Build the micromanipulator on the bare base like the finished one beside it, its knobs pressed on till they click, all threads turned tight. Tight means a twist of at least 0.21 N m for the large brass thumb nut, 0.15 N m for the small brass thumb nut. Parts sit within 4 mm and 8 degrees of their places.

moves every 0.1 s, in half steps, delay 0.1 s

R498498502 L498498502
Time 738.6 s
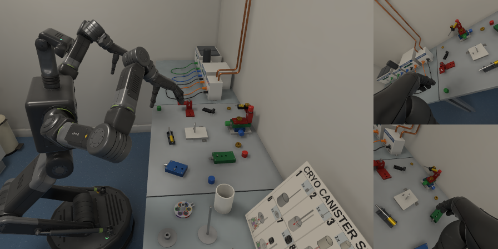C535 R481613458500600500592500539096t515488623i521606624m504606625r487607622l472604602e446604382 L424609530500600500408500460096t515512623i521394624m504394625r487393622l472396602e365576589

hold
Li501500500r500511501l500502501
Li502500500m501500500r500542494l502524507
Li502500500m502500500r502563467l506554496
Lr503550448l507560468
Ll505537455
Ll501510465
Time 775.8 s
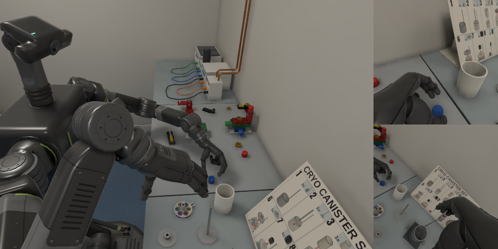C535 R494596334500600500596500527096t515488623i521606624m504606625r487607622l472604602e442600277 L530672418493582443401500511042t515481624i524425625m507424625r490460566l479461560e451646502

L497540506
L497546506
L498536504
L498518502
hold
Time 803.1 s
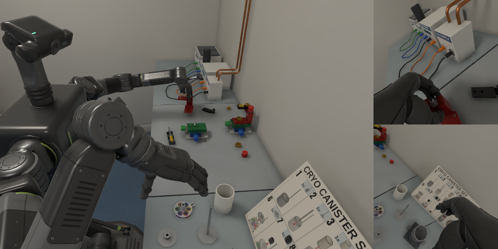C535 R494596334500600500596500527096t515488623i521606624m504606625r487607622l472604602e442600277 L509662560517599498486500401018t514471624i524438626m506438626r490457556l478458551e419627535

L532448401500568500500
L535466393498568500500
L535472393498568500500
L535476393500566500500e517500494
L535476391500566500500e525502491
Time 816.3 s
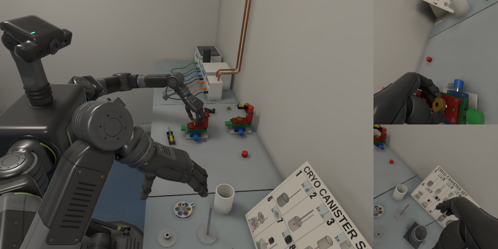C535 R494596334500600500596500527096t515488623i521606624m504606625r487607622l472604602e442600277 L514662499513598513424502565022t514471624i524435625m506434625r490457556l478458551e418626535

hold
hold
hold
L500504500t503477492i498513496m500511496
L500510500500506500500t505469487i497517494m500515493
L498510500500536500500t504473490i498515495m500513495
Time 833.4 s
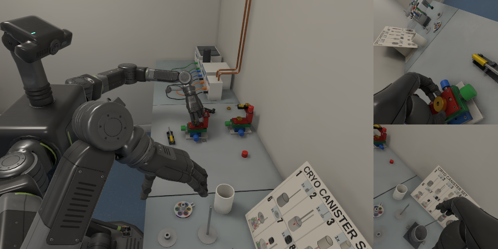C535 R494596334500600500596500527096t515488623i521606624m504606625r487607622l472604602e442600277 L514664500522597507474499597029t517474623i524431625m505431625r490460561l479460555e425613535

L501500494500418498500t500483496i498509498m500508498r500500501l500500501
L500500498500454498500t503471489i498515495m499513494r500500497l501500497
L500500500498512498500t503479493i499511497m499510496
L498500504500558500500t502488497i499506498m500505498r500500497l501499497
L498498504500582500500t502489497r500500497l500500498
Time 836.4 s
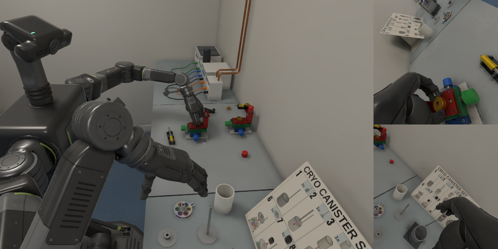C535 R494596334500600500596500527096t515488623i521606624m504606625r487607622l472604602e442600277 L514665500524597507474500597023t516471624i523432625m506433625r490460560l479460554e424613536

L502500504500606500500t501490498i499506499l500499498
L502500504502608500500m500505499
L502500502502606500500t500496499i500502499m500502499l500501500e602490423
L502500502502602500500t500501500i500499500m500499500r500500501l500501501
L502500502502572500500t500501500
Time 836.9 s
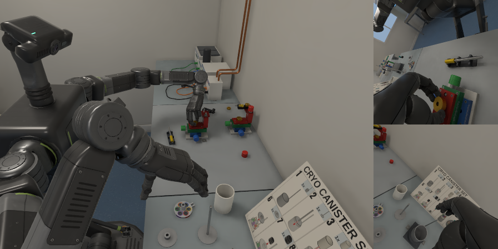C535 R494596334500600500596500527096t515488623i521606624m504606625r487607622l472604602e442600277 L515665500520597485560500580024t516471624i523432625m506433625r490459557l478459552e447614522

L500498500502534500500t500502500i500498500m500498500
L498498502m500498500
hold
L498500502502500500500t500502500m500499500r500500502l501500502
L498498502502486500500t500502500m500499500r500500504l500500503
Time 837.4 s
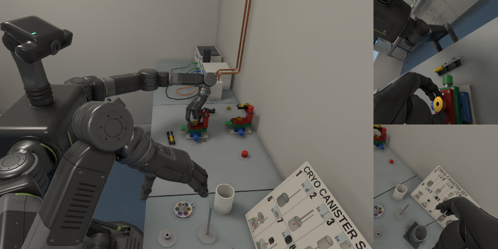C535 R494596334500600500596500527096t515488623i521606624m504606625r487607622l472604602e442600277 L515665500514597479582500557029t515474624i523430625m506430625r490459558l478460553e456613514

L496496500502448500500t500503500r500501503l500500503
L492494501502412500500r500500502l500500503e419506575
L490494501500396500500r500500502e402504581
L492494499498394498500l500500502e399502573
L495496495498394498500r500500502e402498561
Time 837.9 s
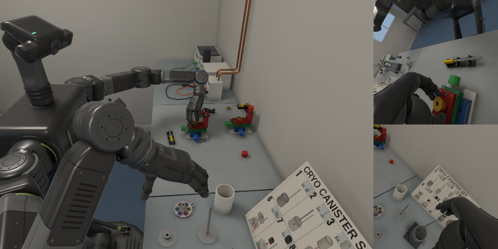C535 R494596334500600500596500527096t515488623i521606624m504606625r487607622l472604602e442600277 L514664501521597491545499589032t515477624i523430625m506429625r491460562l478460557e443614525

L497496494498394498500r500500502
L499498494498398498500
L499498494498404498500t500498500i500502500m500499500r500500502l501501501
L499500494498410498500t500497500i500499500
L501500494498418498500
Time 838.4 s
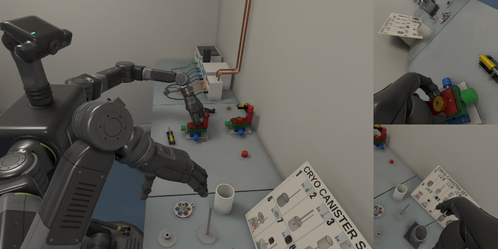C535 R494596334500600500596500527096t515488623i521606624m504606625r487607622l472604602e442600277 L514665500521597511459498591033t515477624i524430625m506429625r491460565l478460559e422612537

L500500496498450498500t500499500i500501500m500501500e489484505
L500498500498506500500t501488497i499508498m500507498r499500498l500500499
L500498504500554500500t500501500i500501500m500501500r499500500l500500501
L500500504500580500500t500502500m500500501l500500501
L498500504500590500500t500488497i499507499m500507498r500500499l500500499
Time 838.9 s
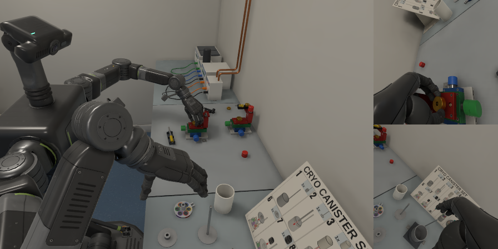C535 R494596334500600500596500527096t515488623i521606624m504606625r487607622l472604602e442600277 L514665500519597515442499581025t516471623i523431625m506431625r490460565l479461559e420610538

L500498504500596500500t502471490i498516496m500515495r500500497l501500497
L502498504500602500500t503466485i498519494m499517492
L502498504500604500500t503470487i498518494m499515493r500500497l501499497
L502498502500606500500t502474490i498517495m500514495r500500497e600500437
L502498502502606500500t501487496i499509498m501507498r500500499l500500499
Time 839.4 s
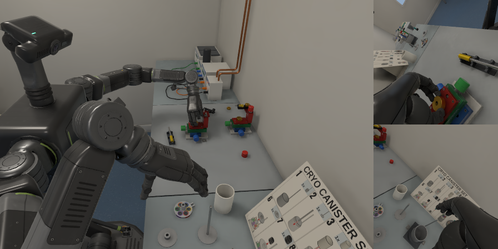C535 R494596334500600500596500527096t515488623i521606624m504606625r487607622l472604602e442600277 L514665501524597495521500598021t516468623i523432625m505433624r490460563l479461556e436615530

L502498502502608500500t500500499i500500501m501500500r500500502l500501501
L500496500502564500500t500501500i500499500m500499500r500500502
L496494500504486500500t500501500i500498500m500498500l500500501
L492494501504422500500e426502566
L490496501502396500500e404502577
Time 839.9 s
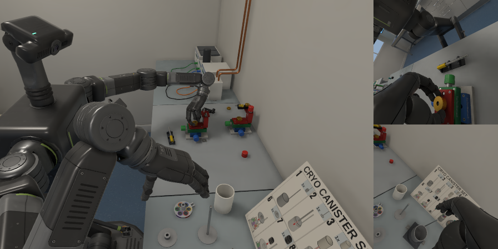C535 R495596334499600500596500527096t515488623i521606624m504606625r487607622l472604602e442600277 L515665500517597483571500570026t516472623i523430625m506432625r490460563l479461556e451614518

L492498499500392500500i500501500e397498571
L496496496500392498500e402494559
L499498494498394498500
L499498494498398498500
L496500496498404498500t499501501i500503500m500504500r500500503l500500503
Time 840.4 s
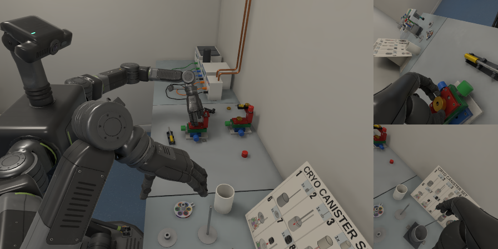C535 R494596334500600500596500527096t515488623i521606624m504606625r487607622l472604602e442600277 L514664500523597504489498599027t516472623i523430625m506430625r490460563l478461557e428613534

L498498496500412498500t500493499i500506499m500505499r500500502l501500502
L500500496500420496500t501482495i499511497m500509497r500499499l501500499
L500500498498460498500t502474491i498514496m500513495r500500497
L500500502498518500500t502482494i498509497m500509496r500500497l501500497e502492500
L500500504500560500500t502489497i499506499m500506498r500500497l501500498
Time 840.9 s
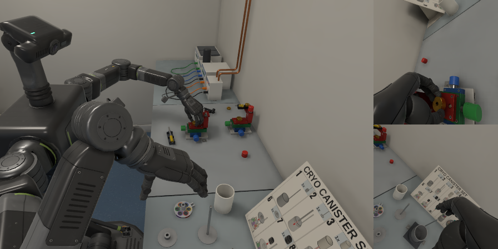C535 R494596334500600500596500527096t515488623i521606624m504606625r487607622l472604602e442600277 L514665500517597518429499571022t515469623i524433625m506432625r490460563l479461557e418610538

L500500504500582500500t501491497i499505499m500505498r500500497l500500498
L500500504500592500500r500500497l500500498
L502500504500600500500i499507498r500499497l500500498
L502500504500604500500l500499498
L502500504500604502500t500489497m500506498r500499498l500499498
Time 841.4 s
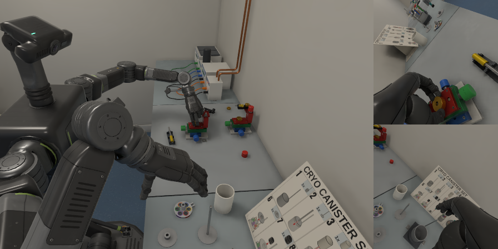C535 R494596334500600500596500527096t515488623i521606624m504606625r487607622l472604602e442600277 L514665500524597504489499599023t516470623i524432625m506432625r490460559l479460554e428613534

L502500504500606502500e602500433
L504500502502606500500t500495498i500503499m500503499l501500500
L504500502502602500500t501500500i500499500m500499500r500500501l500501501
L500498500502548500500t501501500i500499500
L496494500502470500500t500501500i500498500m500498500
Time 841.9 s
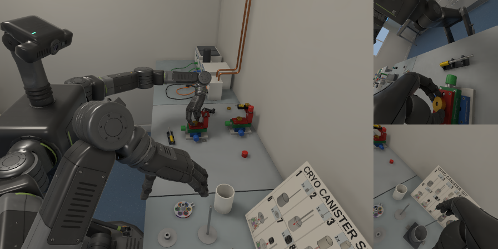C535 R494596334500600500596500527096t515488623i521606624m504606625r487607622l472604602e442600277 L515665501517597483572500570024t516471623i524432625m506431625r490459557l479460552e452613518

L492494499502414500500e419502571
L492494499500394500500m500499500e400498577
L492496497500392500500m500501500e397494569
L496496496500392498500m500501500e403492557
L499498494500396498500
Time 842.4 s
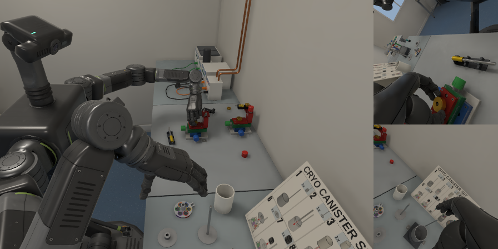C535 R494595334500600500596500527096t515488623i521606624m504606625r487607622l472604602e442600277 L514664501523597496521499598027t516472623i524430625m506430625r490459558l478460553e436613530

L499498494498400498500
L499498494498406498500t499501501i500503500m500499500r500501508l501500507
L501500494498414498500t500493499i499504500m500504499r500501507l501500506
L501500494498424496500t502478493i498511497m499512496r499500503l500500502
L500500498498470498500t504466485i498517495m499518493r500500497l500500497
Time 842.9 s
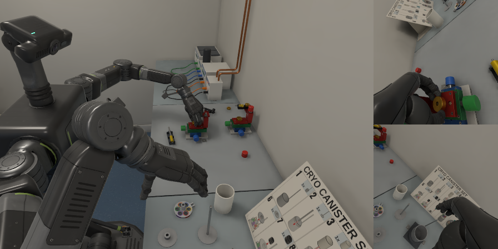C535 R494596334500600500596500527096t515488623i521606624m504606625r487607622l472604602e442600277 L514665500519597515442498581026t515471624i524431625m506430625r491460564l479461558e420610537

L500500502500528500500t504470487i498515495m499515494r500500497
L500500504500568500500t504473489i498515496m500515495r500500497l501499498
L500498504500584500500t502477491i498513496m500513495r500500497l501499498e538508486
L500500504500592500500t501482494i498510498m501510497l501499498
L500500504500600500500t500488497i499507499m501507498r500499497l500500498
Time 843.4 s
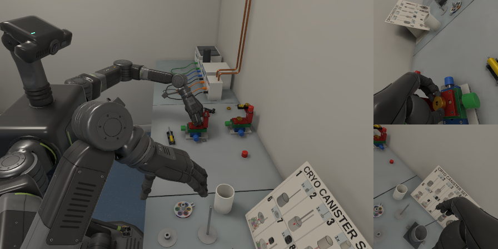C535 R494596334500600500596500527096t515488623i521606624m504606625r487607622l472604602e442600277 L514665500522597510460499592021t516468623i524433625m505432625r490460560l479460554e422611537

L502500504500604500500t500492498i499505499m501505499l500500498
L502500504502606500500t499495499i500503499m500504499l500499498e597504445
L502500504502606500500t500497499i500502499m500503499
L504500504502606500500t500498500i500501500m500501500l500500501
L504500502502602502500t500499500i500500501m500499500r500500501
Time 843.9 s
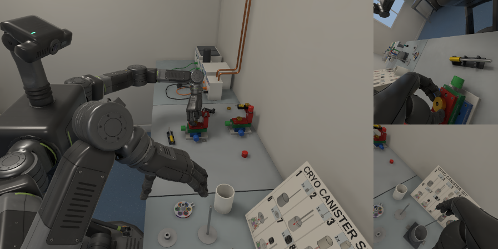C535 R494596334500600500596500527096t515488623i521606624m504606625r487607622l472604602e442600277 L514665500522597489545500589023t515470624i524432625m506432625r490459557l479459551e443613525

L500500502502568502500t500501500i500499500m500499500
L498498500502530500500i500498500m500498500
Lt499501500i500497500m500497500
Lt499501500m500498500
L498498502502500500500i499500500m500501500
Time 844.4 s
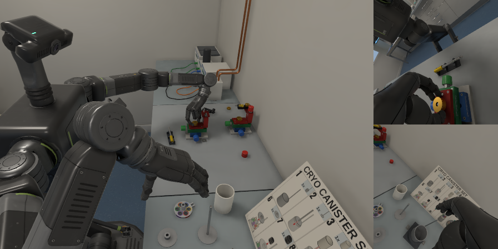C535 R494596334500600500596500527096t515488623i521606624m504606625r487607622l472604602e442600277 L515665500514597480582500557029t516473624i524430625m506429625r490459558l479459553e456613514

Lt500501499i500501500m500501500
hold
L498498500500482500500t500502500r500500501l500501501
L496496498500442498500t500502501r500501503e452500553
L494494499500410498500t500502501i500499500r500502503l500500502
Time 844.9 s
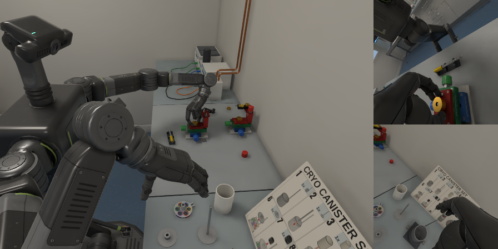C535 R494596334500600500596500527096t515488623i521606624m504606625r487607622l472604602e442600277 L515665500514597481580500559030t515475623i524430626m506430625r490459559l478460553e455613514

L492494499498396500500r500502503l501502503
L494494497498394500500t500501500r500500502
L496496496498394500500r500500502l501501503e404492559
L497496494498396498500
L497496494498398498500r500500502
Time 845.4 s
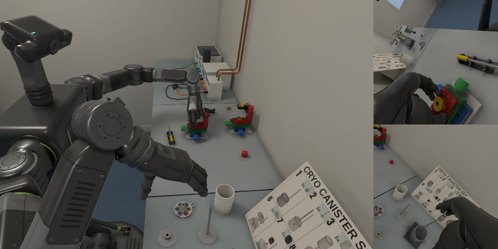C535 R494596334500600500596500527096t515488623i521606624m504606625r487607622l472604602e442600277 L514665500523597499509499600033t515477624i524429626m506429625r491461563l479462557e433613531

L497498492498402498500t500496500i500504500m500504500r499499503l500499502
L499500494498412498500t500494499i499504499m500503499r499499502
L501500494500422498500t501481495i499510498m500509497r500499499l500499499
L500500496500452498500t503470489i498515495m500514494r500500497l500500497
L500500500498506500500r500500497
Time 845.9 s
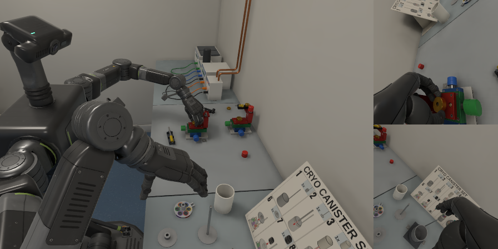C535 R494596334500600500596500527096t515488623i521606624m504606625r487607622l472604602e442600277 L514665500518597517435499576024t515471623i524433625m506432625r490460565l479461559e419610538

L500500504498554500500t503479493i498511497m500511496r500500497l501500497
L500500504500580500500t502481494i498510498m500510497r500500497e529504489
L500500504500590500500t501484495i498509498m500508497r500500497l501499498
L500500504500596500500t500489497i499507498m500506498r500500497l500500498
L502500504500602500500t500493499i499505499m500504499l500500498
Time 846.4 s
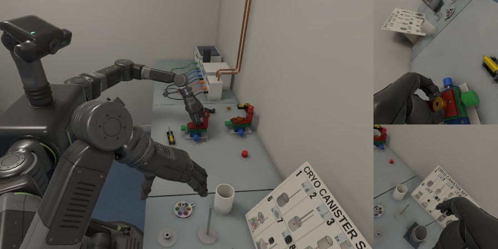C535 R494596334500600500596500527096t515488623i521606624m504606625r487607622l472604602e442600277 L514665500523597508469499595022t516470623i524433625m506433625r490460560l479460555e424611536

L502500504502604500500t500496499i500503499m500503499r500499498l500500498
L504500504502606500500t499497499m500502499l500499499e602502437
L504500504502608500500t500498500i500502500m500501500
L504500502502608500500t500499500i499500500m500501500r500501501l500500501
L502498502502562502500t500501500i500499500m500499500
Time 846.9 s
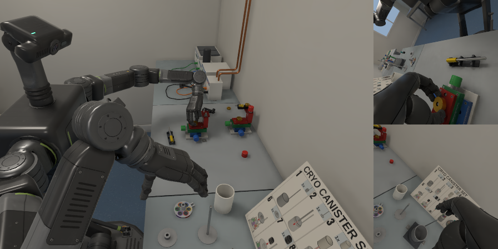C535 R494596334500600500596500527096t515488623i521606624m504606625r487607622l472604602e442600277 L515665500521597487555500584024t516471624i524433625m506433625r490459558l479460552e446613523

L498496500502484502500t500501500i500499500m500498500
L494494501502422500500t499502500i500498500m500497500e428500564
L492494501502398498500
L492496499500394500500
L495498495500392500500t500502500r500500502l500500502
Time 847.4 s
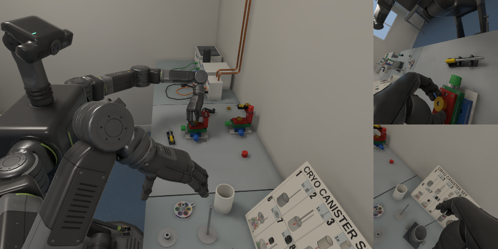C535 R494596334500600500596500527096t515488623i521606624m504606625r487607622l472604602e442600277 L515664500522597491543499590029t516474624i524430625m506430625r490461559l479460553e442613526

L499498494498394498500t500503500r500500504l500500503e412484548
L499496494498398498500r500500503l500500503
L499496494498404498500t499498500i500504500m500504500r500499505l501501505
L499498494498414498500t500492499i499504499m500503499l501501503
L501502494500422498500t501479495i499510498m500509497r500499500l501500500
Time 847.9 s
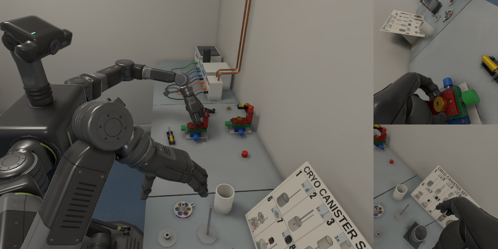C535 R494596334500600500596500527096t515488623i521606624m504606625r487607622l472604602e442600277 L514665500521597511456499590031t515476624i524430625m506430625r490460563l479461557e422610537

L500500498500456498500t503469488i498515495m499514494r500500497l500500497
L500500500498512500500t503477492i498512497m500510496l501500497
L500500502500556500500t503481494i498511497m500509497r500500497l501500498
L500500504500578500500t502489497i499507499m500505499r499500497l501499498
L500500504500588500500t501490497i499506498m500504499l500500498
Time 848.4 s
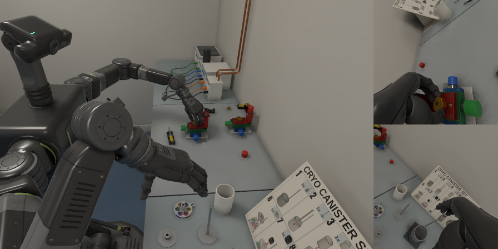C535 R494596334500600500596500527096t515488623i521606624m504606625r487607622l472604602e442600277 L514665500520597515442499582022t516470623i524433625m506434624r491460562l479461556e420610538

L500502504500598500500t500491498i499506499m500504499r500500497l500500498e564512473
L500502504500602500500t499493498i499505499m500503499l500500498
L502500504502604500500i499506499r500499498l500499498
L502502504502606500500t499493498
L504502502502606500500t500497499i500503499m500501499e608498424
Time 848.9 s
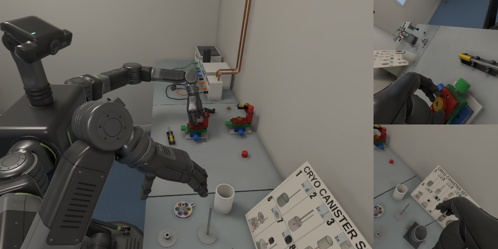C535 R494596334500600500596500527096t515488623i521606624m504606625r487607622l472604602e442600277 L514665500524597495521500598023t516471624i523432625m505433625r490460558l479460552e436613530

L504500502502606502500t501500500i501500500m501500500r500501501l500501501
L502498502502562502500t500501500i500499500m500499500
L498496500504484502500t500501500i500498500m500498500
L494496501504422500500t499502500i499497500m500497500e426498566
L490494501502398498500m500498500
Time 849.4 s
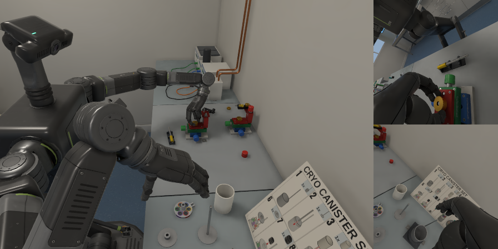C535 R495596334499600500596500527096t515488623i521606624m504606625r487607622l472604602e442600277 L515665500517597483570500571026t516472624i524430625m506432624r490461559l478461553e452613518

L492494499500394498500t500502500i500499500r500500501l501500501
L496496496498392500500t500502500i500501500r500500502l501500502
L499498494498396500500t499502500i500501500r500500503
L499498494500400498500m500499501r500499503l500500502e425480536
L499498494500404498500t499498501i500504500m501503501r500499505l500500505
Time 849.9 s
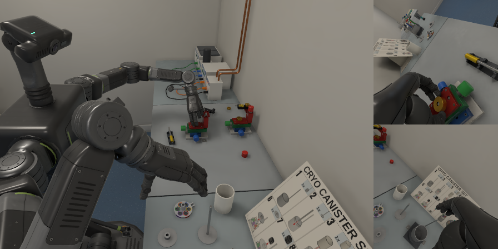C535 R494596334500600500596500527096t515488623i521606624m504606625r487607622l472604602e442600277 L514665500523597504489499599031t516475624i523429625m506430624r491461561l479461555e428612534

L499498494498412498500t500494499i500503499m500502499l500500504
L501500494498420498500t502481495i499510498m500509497r499499500l500500501
L500500498498456498500t503470488i498515495m499514494r500500497l500500497
L500500500498512498500t503474490i498514496m500512495r500500497l501500497
L500500502500556500500t503475491m500511496r500500497l501499497
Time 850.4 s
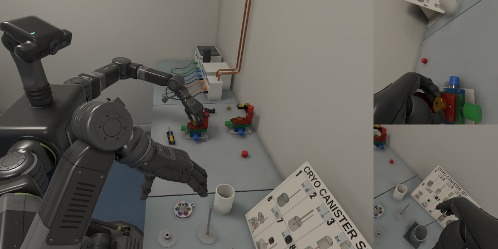C535 R494596334500600500596500527096t515488623i521606624m504606625r487607622l472604602e442600277 L514665500517597518429500570022t515470623i523433625m506434624r490459563l479461557e419608538

L500498504502580500500t503477492r500500497l501499498
L500500504500592500500t502479493i499512497m500509497l500500498
L500500504500600500500t500484495i499510498m500507498r500499497l500500498
L502500504500606500500t499488497i499508499m500505499l500500498
L502500504502606500500t498492498i499506499m500504499r500499498l500499498
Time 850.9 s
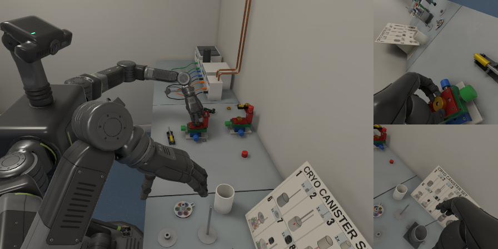C535 R494596334500600500596500527096t515488623i521606624m504606625r487607622l472604602e442600277 L514665500524597504487500599022t517470623i524433625m506434624r490459559l479460554e427612534

L502502502502606500500t498495499i499504499m501502499
L502502502502606500500t499498499i500502499m500501499e603492426
L502500502502606500500t500499500i501500500m500499500r500500501l500501501
L504498502502582500500t499500500i500499500
L502498500502542502500t499500500i500498500m500499500
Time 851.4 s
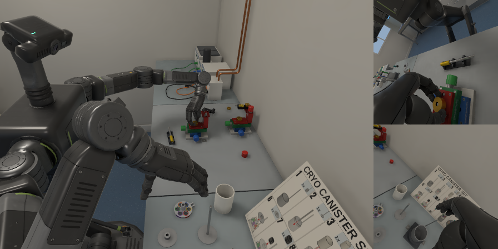C535 R494596334500600500596500527096t515488623i521606624m504606625r487607622l472604602e442600277 L515665500518597483570500571025t518472624i524432625m506433625r491459557l478460552e451613519

Lt499501500i500498500m500498500
Lt500502500i500498500m500497500
Lm500498500
Lt500502500r500500501l500500501
Lt499503500r500501504l501500503
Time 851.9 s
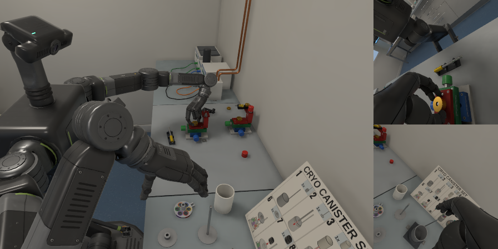C535 R494596334500600500596500527096t515488623i521606624m504606625r487607622l472604602e442600277 L515665500513597480582500557029t517474624i524429626m505430625r491459558l478460553e456612513

L498498500500476498500m501500500r500501504l501500503
L494494499500436498500t498502501i500501500r499501504l500500504
L490494501500406498500r499500503l500500504e408502584
L490494499500394500500l500500502
L492496497498394500500r500500502l500500501
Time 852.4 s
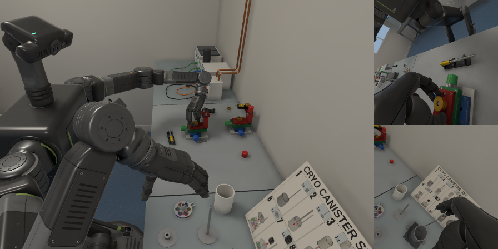C535 R494596334500600500596500527096t515488623i521606624m504606625r487607622l472604602e442600277 L515665500520597488557499582033t515477625i524429626m506430625r490460564l478461558e446613523

L497496494498394498500l500500501
L497496494498396498500
L497496494498398498500e425478536
L499498494498404498500t500496500i500504500m500504501
L501500494498416498500t501490498i499505499m500503499l501500499
